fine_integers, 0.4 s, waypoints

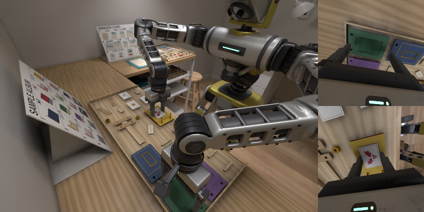R 397 -114 35, 0 0 -100, -100 -4 0, 49. L 562 210 63, 0 0 -100, 3 -100 0, 110. Base. Camera 726 324 472, -49 -64 -59, -80 60 2
39670,-11376,3523,-22619,21791,0,4929,56228,21043,6291,31390,475,67,11000,0,0,0

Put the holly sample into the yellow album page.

39684,-11382,3527,-22615,21788,1,6429,56221,21034,6239,31394,477,67,11000,-7,-2,0
